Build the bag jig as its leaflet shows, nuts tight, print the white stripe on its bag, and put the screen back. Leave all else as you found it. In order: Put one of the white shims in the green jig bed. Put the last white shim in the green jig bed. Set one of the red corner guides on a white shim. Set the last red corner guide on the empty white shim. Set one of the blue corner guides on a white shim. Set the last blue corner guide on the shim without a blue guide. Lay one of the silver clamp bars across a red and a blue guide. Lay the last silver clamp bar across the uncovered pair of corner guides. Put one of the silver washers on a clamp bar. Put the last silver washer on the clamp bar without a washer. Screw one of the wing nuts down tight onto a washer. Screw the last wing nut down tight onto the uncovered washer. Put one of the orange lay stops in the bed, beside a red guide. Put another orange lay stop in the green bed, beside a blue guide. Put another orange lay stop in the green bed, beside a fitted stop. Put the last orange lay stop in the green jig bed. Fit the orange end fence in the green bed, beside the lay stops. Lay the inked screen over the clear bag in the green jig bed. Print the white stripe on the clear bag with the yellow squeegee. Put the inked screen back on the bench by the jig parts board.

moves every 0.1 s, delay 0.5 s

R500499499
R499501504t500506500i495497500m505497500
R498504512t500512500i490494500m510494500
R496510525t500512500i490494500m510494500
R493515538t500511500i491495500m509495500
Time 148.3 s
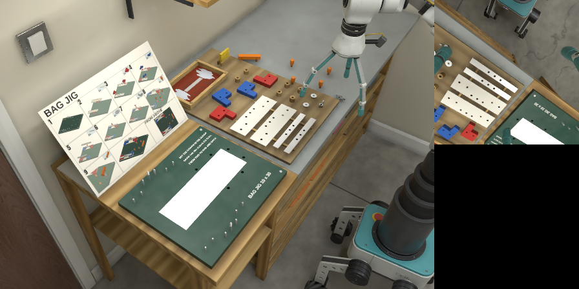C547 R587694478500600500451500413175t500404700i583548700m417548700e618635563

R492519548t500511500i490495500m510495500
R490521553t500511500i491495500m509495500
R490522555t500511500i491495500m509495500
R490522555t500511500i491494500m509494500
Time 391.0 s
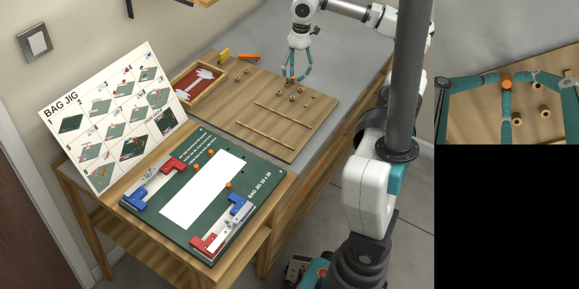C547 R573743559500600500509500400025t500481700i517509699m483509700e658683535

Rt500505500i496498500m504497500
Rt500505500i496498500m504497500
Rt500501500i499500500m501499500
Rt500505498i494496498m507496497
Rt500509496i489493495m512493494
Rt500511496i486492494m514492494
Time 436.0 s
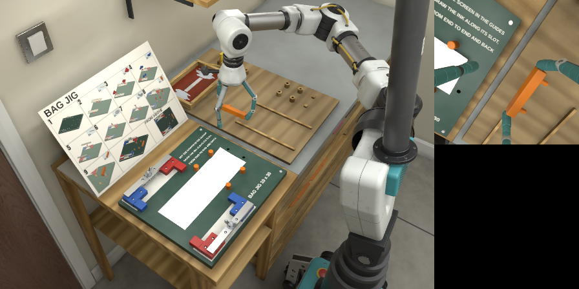C547 R512731489491599488555515582099t500446700i550528699m451528699e597679542

R504501480466502524500
R502502485473502519500m512497499
R501502491481502513500i488498499
hold
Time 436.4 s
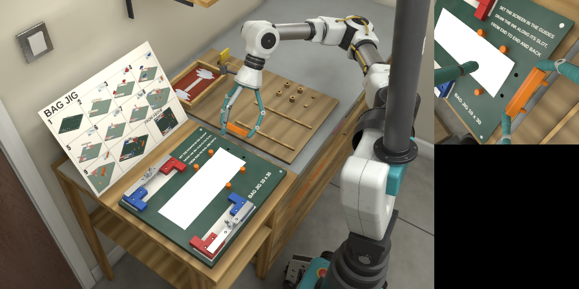C547 R513730476463577448544563564099t500446700i549528700m450528700e625693543

R500500497496501503500i487498499m512498499
Rm513497499
R500499498i486497499
Rm514497499
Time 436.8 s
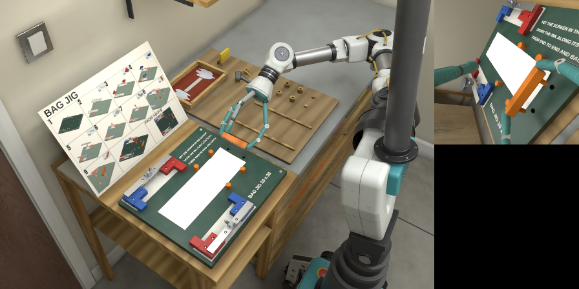C547 R513728468446541426524591533098t500446700i549527700m451527700e640701540

R501502498
R501507498501500501500i486498499
R502512498i485498499m515498499
R502514498
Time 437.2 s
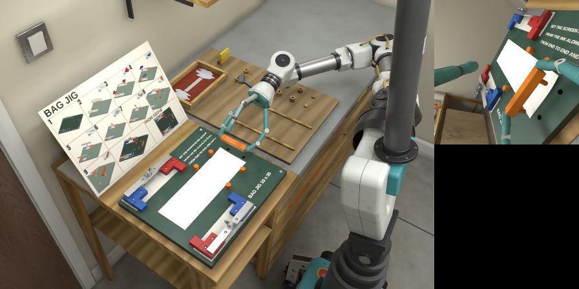C547 R513728467444534425520594527098t500446700i549527699m451527699e642702539

R502514498501500501500
R502513499i484497499m516498499
R502510499
R502507500i483497499
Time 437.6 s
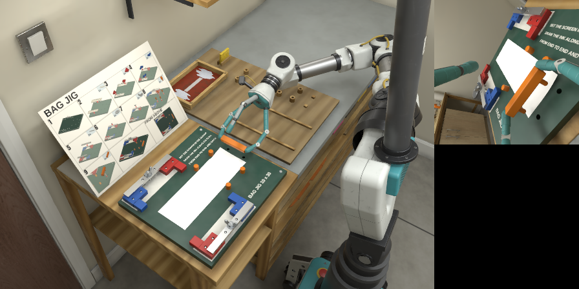C547 R513730467444534425520594528098t500446700i549527699m451527699e642703539

R501505500m517498499
R501505500
Ri482497499
R501502500m518497499
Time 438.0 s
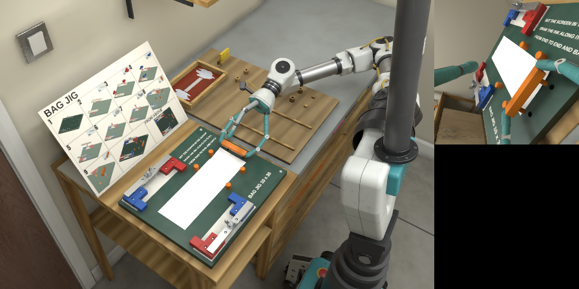C547 R514735467443534425519594528098t500446700i549527699m451527699e643704538

R502501501
R503501503i481498499
R504500503m519499499
R504500503i480498499
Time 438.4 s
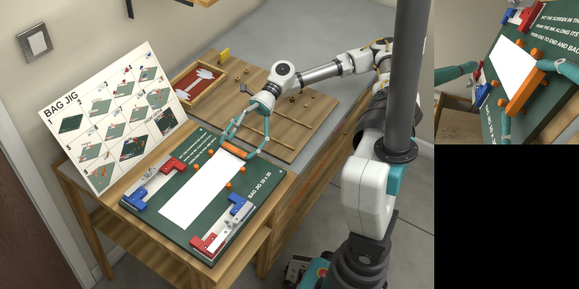C547 R514737468443534425519594528098t500446700i549527699m451527699e643704538

R503501502i480499499
R501503500m519500499
R500505499i479499499m520500499
R500507498m520501499
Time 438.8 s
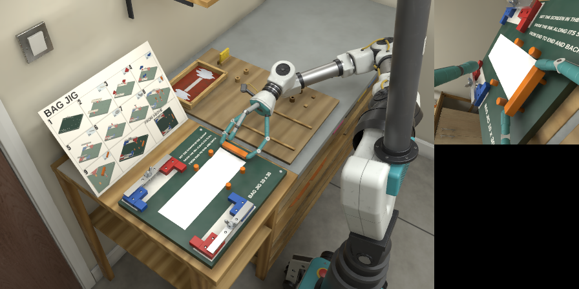C547 R515737469443534425519594528097t500446700i549526699m451526699e644704538

R500507498i479501499
Rm521502499
Ri478503499m521503499
hold
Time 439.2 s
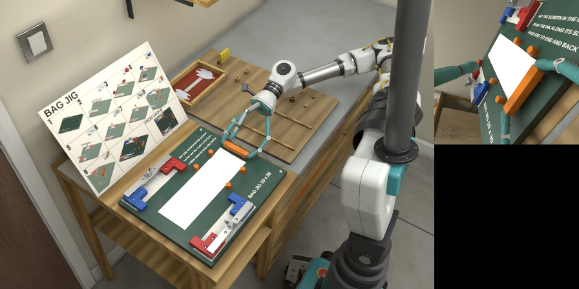C547 R516738469443534425519594528096t500446700i549525699m451525699e645704538

Ri478504499m522504499
Ri477504499
R500500499t500494500i482508499m517508499
R500498499t500489500i488512500m511512500
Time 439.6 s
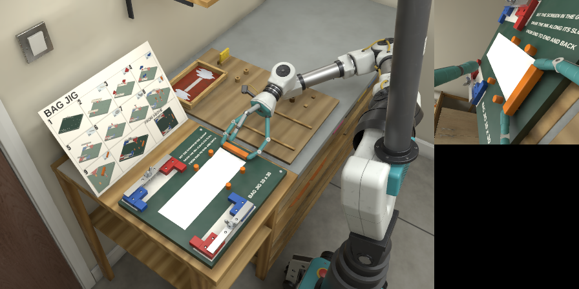C547 R516739469443534425519594528096t500446700i549524700m451525699e645705538

R500497499t500486500i493515500m506515500
Rt500491500i496513500m504513500
Ri498509500m502509500
Ri498507500m501507500
Ri500507499m500507500
Ri501506499m498507500
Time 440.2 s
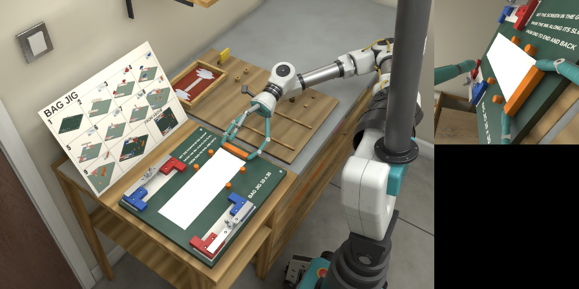C547 R515739469443534425519594528106t500437700i549531700m451531700e645705538

Ri503506499m496506500
Ri504506499m495506499
Ri506505499m493506499
Ri507505499m492505499
Ri508505499m491505499
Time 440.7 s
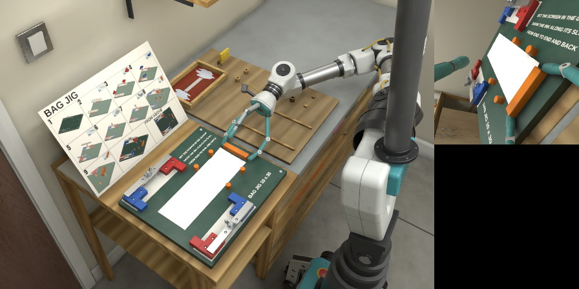C547 R515738469443534425519594528118t500431700i550539700m449537701e645704538

Ri509504499m490504499
Ri509503499m491504498
Ri508501499m492503498
R500495498t500505500i497494500m503497500
R501487498t500511500i491491500m510494500
R500480497503500498500t500512500i490491501m511493501
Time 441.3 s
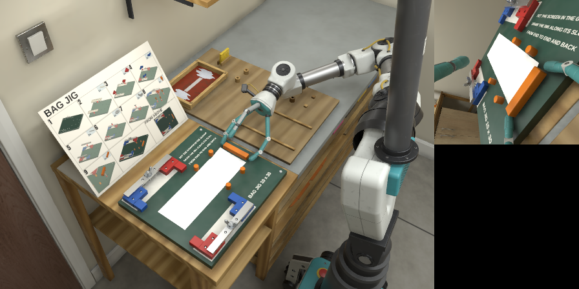C547 R516738469443534425519594528124t500431700i555539700m443537700e645704538

R500478496507499495500t500512500i490493500m510493500
R498482494514499490500t500512500i489493500m510493500
R496489493520500485500t500512500i490494500m510494500
R495496492525500481500t500510500i490494500m511494500e456480512
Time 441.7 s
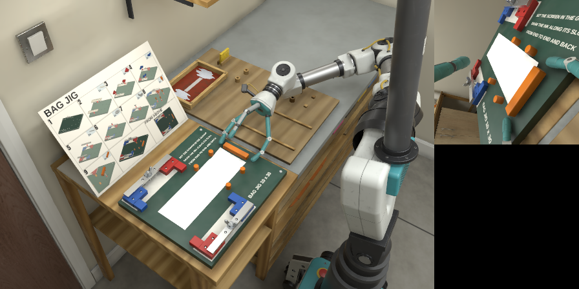C547 R516738469443534425519594528123t500434700i558536699m440535699e645704538

R494500493527501479500t500505500i496497500m505498500
R494501493528501478500t500502500i496498500m504498500
R493502492528501478500t500505499i495497499m505497499
R493502492528501478500t500512498i487493498m513492498
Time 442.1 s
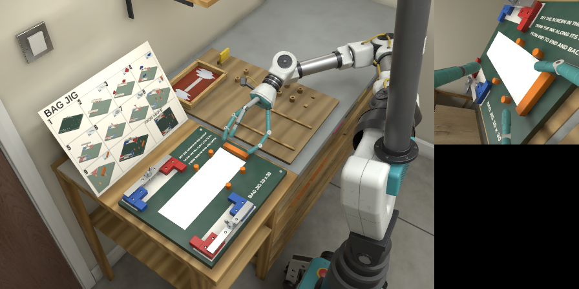C547 R516733468448549430527587541085t500453700i543525699m456525699e640700540

R493503491528501479500t500499500i500500501m501500500
R494503491528501479500t500495501i504502501m496502501e417465486
R494503490528500480500
R495503491525500482500
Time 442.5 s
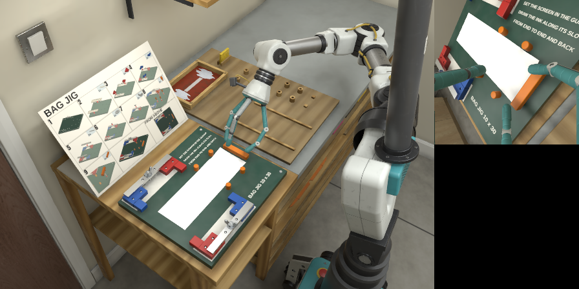C547 R515735467464579451546561564070t500459699i536521699m464521699e618692544

R496503492521500485500
R498502495514501490500
hold
hold
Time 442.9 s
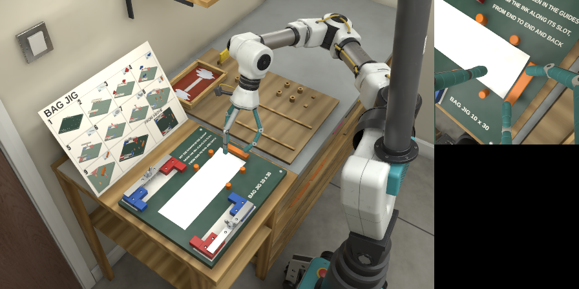C547 R514738467485597480558525578069t500459700i535520700m465520699e589681540

hold
hold
hold
R500503498
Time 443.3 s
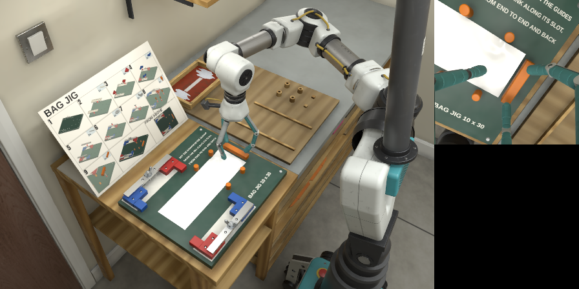C547 R513739466500600500560501580070t500459700i536520699m464520699e572674532

R500506498
R500510498
R500510499
R500510499
R500510499500499500500
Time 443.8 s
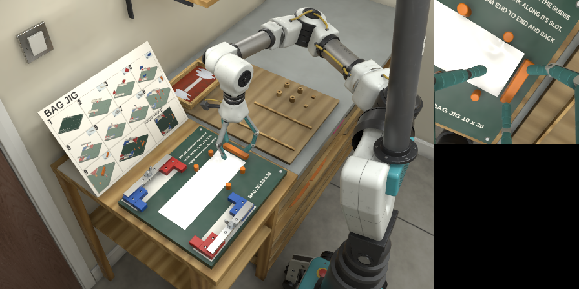C547 R513739466500600500560500580070t500459700i536520699m464521699e572674532

R500513498
R500514499
R500514499500500500500
R500513499i500500502m500500502
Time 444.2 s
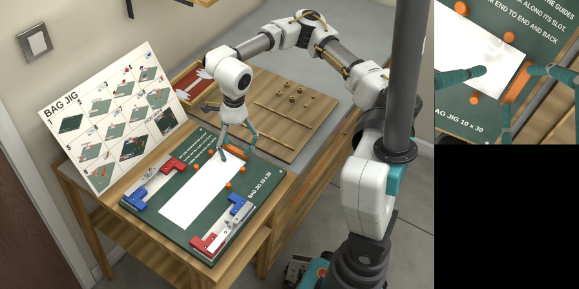C547 R513742466500600500560500580070t500459700i536520699m464521699e572676532

R500507499i499500503m500501503
R500500499
R500494499m499501504
R501489499
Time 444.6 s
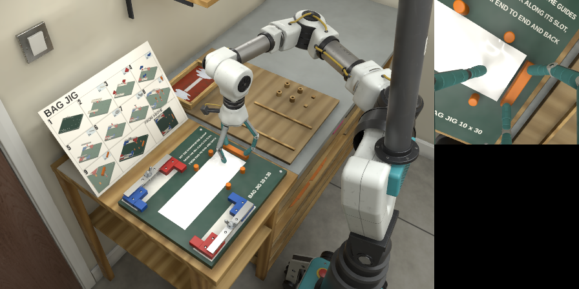C547 R513743466500600501559500581070t500459700i536521698m464520698e571676532

R501489499
Ri500500499m500500499
Rm501499498
hold
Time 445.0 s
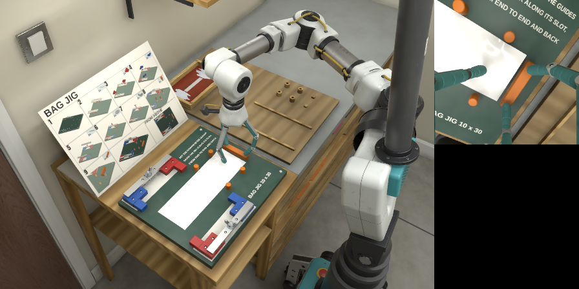C547 R513743466500600501559499580070t500459700i536521699m464521699e571676532

hold
R500504498
R500509498
R501512499
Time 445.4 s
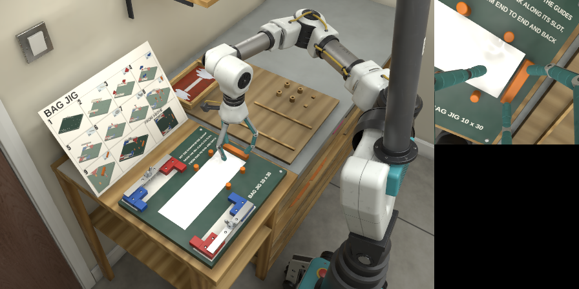C547 R513740466500600500559500580070t500459700i535521700m464521701e572675532

R501512499
R501511499
R500514498
R500517499m499501501
R500519499m499501502e503508502
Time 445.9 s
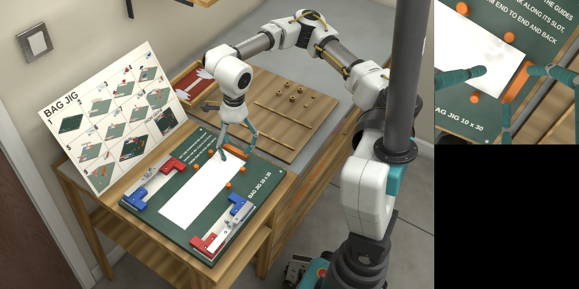C547 R513742466500600500559500580069t500459700i536521700m464520700e572676532

R500520500i499500502
R500518500m498501504
R500514500i499500503
R500508500i498500504m498501505
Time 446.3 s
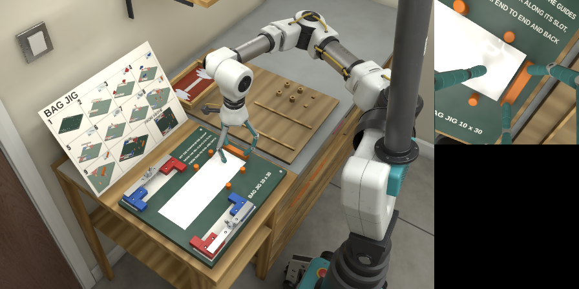C547 R513743466500600501559500580070t500459700i536521698m465520698e571677532

R500502500m497501505
R500496499
R501492499i499501502
R501489498m497502502
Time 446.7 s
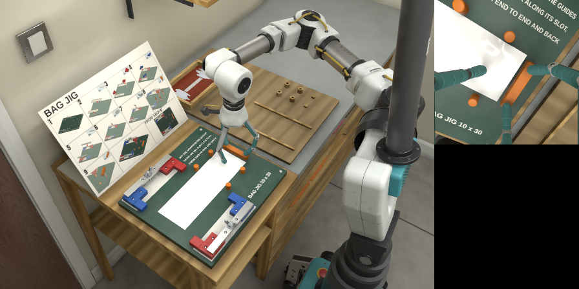C547 R513743466500600502559499580070t500459700i537521697m465520697e571676532

R501489498i500500499m499501500
Rm501500498
Ri501500498m502499497
R501499499i501500499
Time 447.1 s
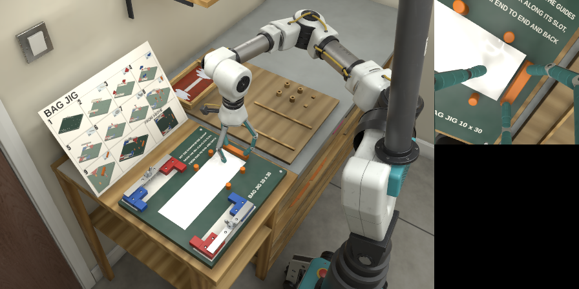C547 R513742466501600501559499580069t500459700i535520701m464520701e571676532

hold
R501498499t500497500i502501500m498501500
R500490499t500492500i507504500m493504500
R500481502500499500500t500487500i512507500m489507500
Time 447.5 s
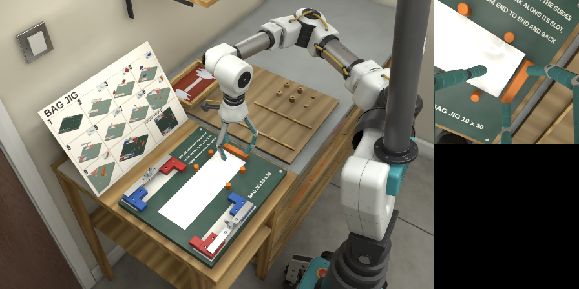C547 R513739466500600500559500580070t500459700i535521701m463521701e572675532

R501477517500497500500t500484500i515508500m486508500
R503479537500493500500t500483500i515508500m485509500
R504487558500490500500t500486500i512507500m487507500
R505493571500488500500e546505519
R502498577500487500500m497502500e544504516
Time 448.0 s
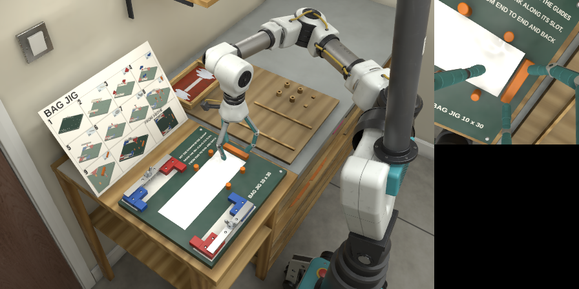C547 R513739466500600500559500580076t500455700i538522700m462522699e572674532

R497499578501486500500
R489499577501486500500
R481499575501487500500
R472500572501487500500
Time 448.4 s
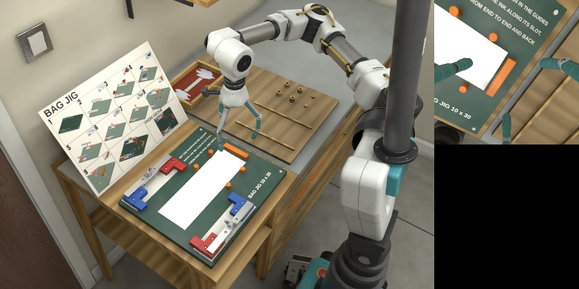C547 R514732480500600500552501585121t500433700i558533700m442533700e584673537

R465499570501487500500
R460499566501488500500
R456499564501489500500
R455499562502489500500
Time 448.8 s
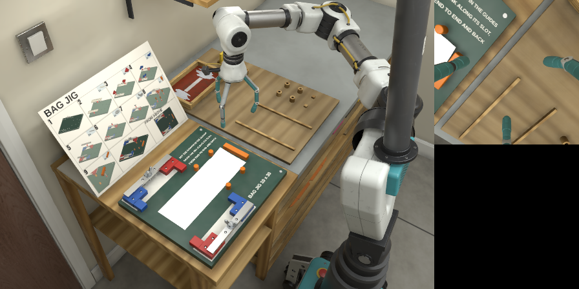C547 R512731507500600499538501593124t500431700i559534700m441534700e594674541

R456500558502489501500
R465503545502491501500
R476507530502494501500
R487507515
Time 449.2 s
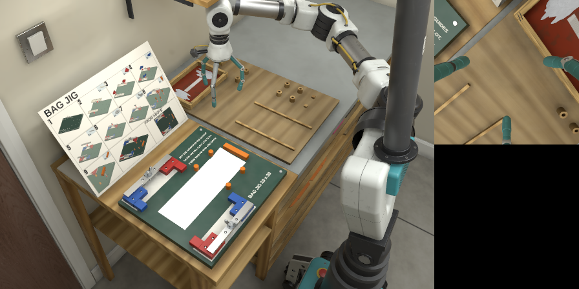C547 R500731532501600499524501597124t500431700i559534700m441534700e586674538

hold
hold
hold
hold
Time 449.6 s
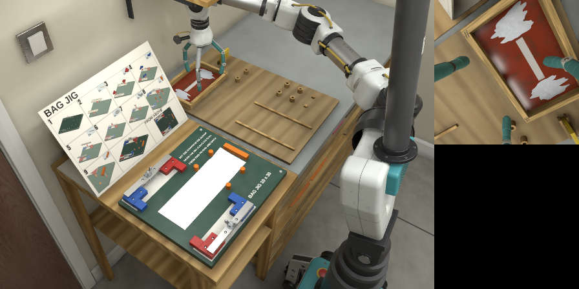C547 R487733551501600499513501599124t500431700i559534700m441534700e572673532

hold
R504493494t500502500i498499500m502499500
R509489487500502500500t500508500i493496500m507496500
R520489472500504500500t500511500i490494500m510494500
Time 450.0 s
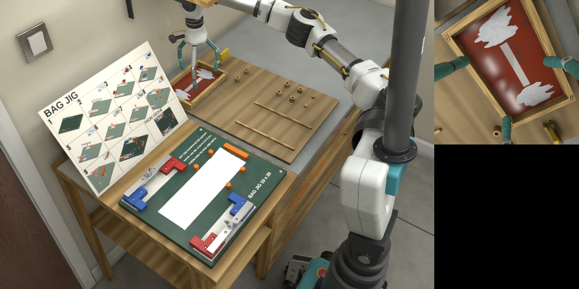C547 R484734554501600500511500599124t500431700i559534700m441534700e570674531

R530493458500507500500t500511500i490494500m510494500
R538497448499509500500t500511500i490494500m510494500e541503518
R541498443499510500500t500512500i490494500m510494500
R541498440499510500500t500512500i490494500m510494500
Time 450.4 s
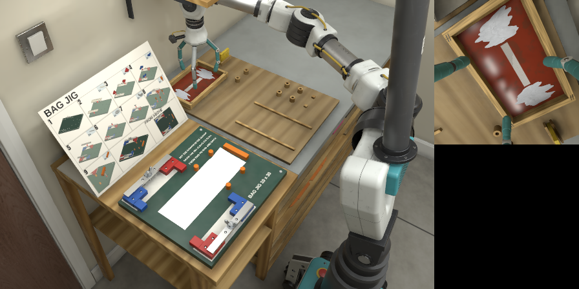C547 R485733553500600500511500599118t500434700i557533700m443533700e572673532

R540498438499510500500t500504499i494497499
R536499436499511500500t500518497i477487496m523487496
R532499435499511499500t500503500i498499500m502499500
R526499432499512499500t500514498i485491497m515491497
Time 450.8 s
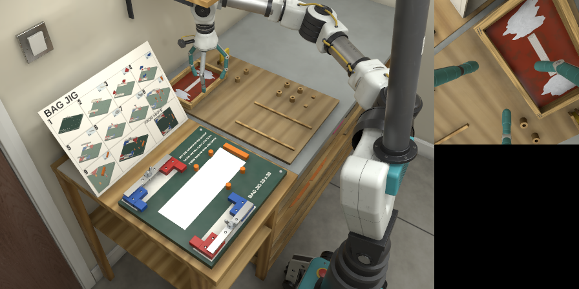C547 R495732540500600501519499598091t500448700i545526700m455526700e581674536

R520499430499512499500t500493502i510506502m490506502e495498499
R513499428499512500500t500494501
R506498428499512500500i511506502
R501498428499512500500
